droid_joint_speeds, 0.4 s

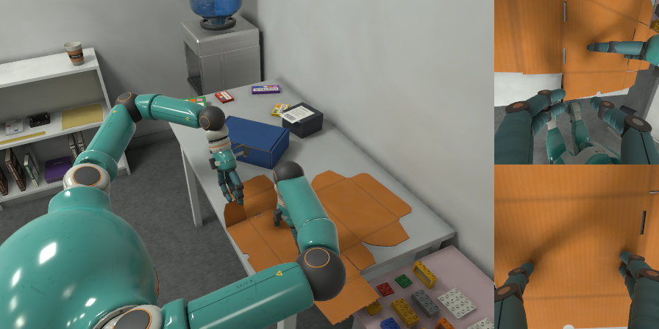R joints 125 43 -82 88 -85 85 -18, 549 -18 17, 6 -1 -100, 0 -100 1, 126, tips 0 -73 145, 12 71 146, -12 72 147. L joints 109 84 -61 119 -66 71 -30, 460 135 95, 1 -46 -89, 0 -89 46, 36, tips 0 29 145, 12 -24 145, -12 -24 145. Torso joints 304. Base. Camera 119 -612 855, 36 70 -62, 87 -49 -4

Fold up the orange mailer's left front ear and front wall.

[0.00, 0.00, 0.00, 0.00, 0.00, 0.00, 0.00, 0.00, 0.000, 0.000, 0.000, 0.000, 0.000, 0.000, 0.000, -0.002, 0.001, 0.13, -0.26, -0.12, 0.00, -0.16, -0.08, 0.27, 0.70, 0.000, 0.000, 0.000, 0.000, -0.006, 0.003, 0.000, -0.005, 0.003, -0.001, 0.000, -0.001, -0.001]
